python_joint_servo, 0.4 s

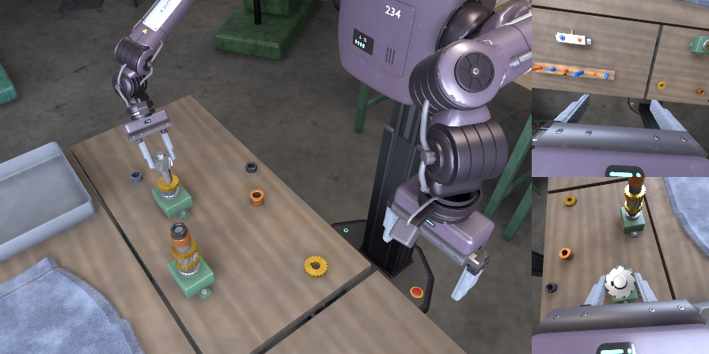R joints 96 51 -128 71 -39 42 -142, 568 -299 173, 6 55 -83, 99 -11 0, 48. L joints -20 140 15 92 -73 46 116, 475 410 447, 0 0 -100, 0 -100 0, 110. Torso joints 860. Base. Camera 847 573 993, -40 -57 -72, -79 61 -4
right.servo_j([1.683, 0.896, -2.226, 1.236, -0.684, 0.736, -2.476])
right.gripper.move(0.048)
left.servo_j([-0.348, 2.450, 0.259, 1.612, -1.268, 0.798, 2.021])
left.gripper.move(0.110)
torso.move(0.860)
base.move(0.000, 0.000, 0.000)

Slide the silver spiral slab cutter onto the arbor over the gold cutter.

right.servo_j([1.548, 0.841, -2.215, 1.136, -0.591, 0.738, -2.481])
right.gripper.move(0.036)
left.servo_j([-0.346, 2.449, 0.259, 1.614, -1.269, 0.797, 2.021])
